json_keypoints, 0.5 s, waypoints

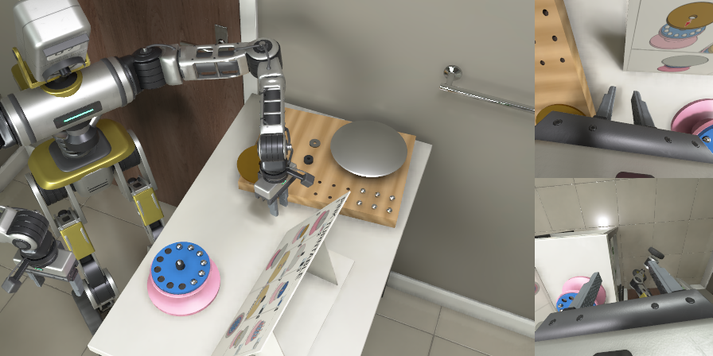R 443 -210 173, 0 0 -100, -74 -68 0, 82. L 485 332 102, 8 4 -100, 32 -95 -1, 28. Base. Camera 1226 -179 1307, -53 34 -77, 55 84 -1
{"right": {"points": [442.6, -210.2, 292.6, 480.3, -175.2, 172.7, 404.9, -244.5, 172.5]}, "left": {"points": [475.4, 327.8, 221.6, 493.1, 309.3, 101.9, 477.6, 355.1, 102.3]}, "base": [0.0, 0.0, 0.000]}

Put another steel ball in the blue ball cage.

{"right": {"points": [442.7, -210.2, 292.5, 480.3, -175.3, 172.5, 404.9, -244.5, 172.4]}, "left": {"points": [500.7, 521.2, 202.2, 531.6, 509.4, 84.4, 510.6, 552.9, 84.4]}}
